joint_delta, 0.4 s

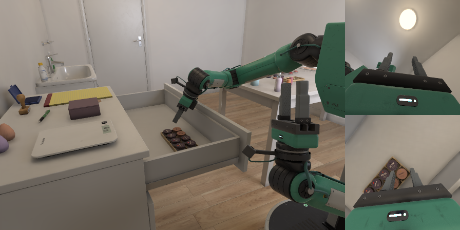R joints 21 63 -21 117 -139 94 69, 543 -480 81, 36 -30 -88, -63 -78 0, 43. L joints 15 -9 -16 101 -25 67 -163, 487 27 333, -14 -28 95, 40 86 31, 56. Torso joints 527. Camera 898 341 461, -35 -86 -38, -92 39 -3

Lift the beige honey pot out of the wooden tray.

R500499499500499500500500 L500500500502499499502500
